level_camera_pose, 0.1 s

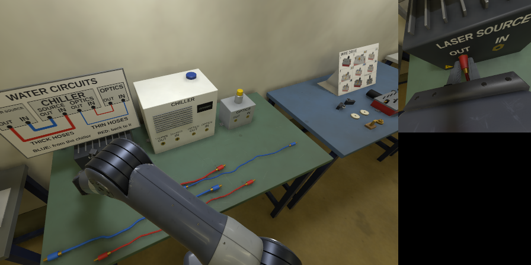R -433 702 466, -31 65 69, 91 -1 41, 19. Base. Camera 772, 0 72 69, 100 0 0
R392675367469565569591499541019 B500500500

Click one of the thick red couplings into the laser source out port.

R392675366469565569591499541035
